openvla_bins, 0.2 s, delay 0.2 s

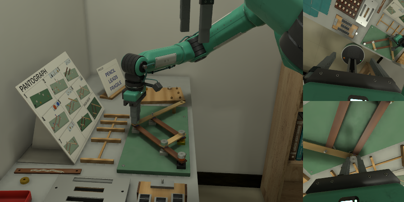R -59 65 1132, 0 91 41, -31 39 -87, 23. L 90 -150 654, 1 92 40, -21 -39 90, 110. Base. Camera 1361, 0 -92 -40

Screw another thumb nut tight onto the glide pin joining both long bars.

128 128 128 128 192 157 39 128 128 128 128 128 128 255 128 128 128
